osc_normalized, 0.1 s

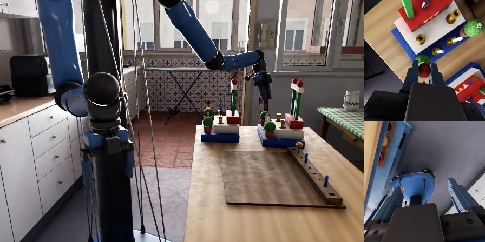R 480 -216 165, 0 0 -100, 0 -100 0, 94. L 128 784 198, 36 2 -93, 4 -100 0, 25. Base. Camera 1123 -431 495, -80 54 -27, 56 83 0

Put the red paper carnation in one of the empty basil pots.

[0.000, 0.000, 0.000, 0.000, 0.000, 0.000, -1.00, 0.001, 0.001, -0.026, 0.000, 0.000, 0.000, 0.49, 0.000, 0.000, 0.000]
